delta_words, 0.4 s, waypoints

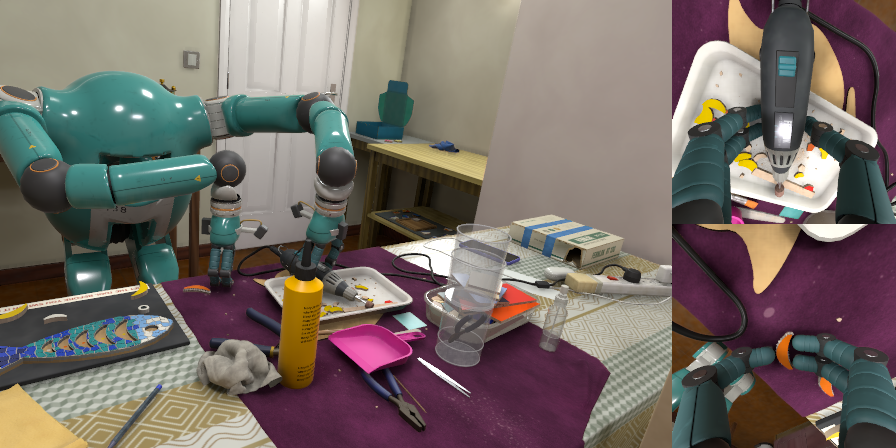R -182 448 887, 1 100 -1, 2 -1 -100, 17, tips 0 -18 129, 12 16 131, -12 16 131. L 10 405 879, -4 98 19, 57 -13 81, 39, tips 0 28 145, 12 -29 146, -12 -28 146. Base. Camera 450, 3 32 95, 99 -11 0

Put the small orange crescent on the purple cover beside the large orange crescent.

R up 11t500500500i500500500m500501500 L right 2 up 19 away 5 close 15t500469486i500528490m500527490 B500500500
